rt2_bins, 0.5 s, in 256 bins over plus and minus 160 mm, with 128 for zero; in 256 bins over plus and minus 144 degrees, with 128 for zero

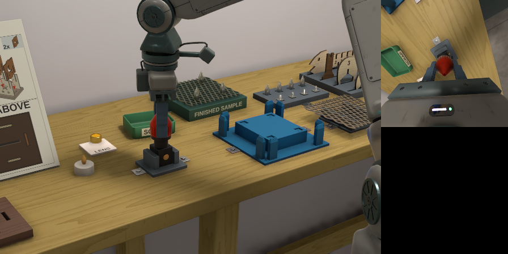R 551 127 87, 0 0 -100, -91 41 0, 40. Camera -432 680 576, 78 -49 -40, -53 -85 1

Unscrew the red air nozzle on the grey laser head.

0 128 128 128 128 128 181 184
